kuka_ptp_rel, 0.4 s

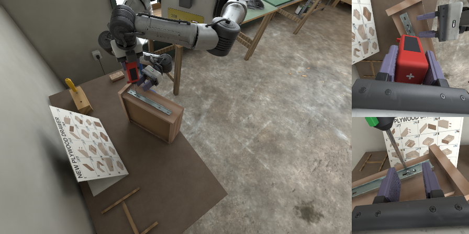R joints 61 18 -93 113 -17 -115 -82, 515 -53 1094, 92 -33 -20, -34 -94 -4, 40. L joints 97 7 -83 70 104 -94 116, 561 -53 1263, -12 -15 -98, -77 63 -1, 42. Torso joints 466. Base. Camera 976 298 1700, -50 -17 -85, -39 92 5

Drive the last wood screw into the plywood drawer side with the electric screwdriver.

L: PTP_REL {A1 -0.46, A2 -0.90, A3 -0.11, A4 0.14, A5 -0.42, A6 0.56, A7 0.87}
L: GRIP(32.1)
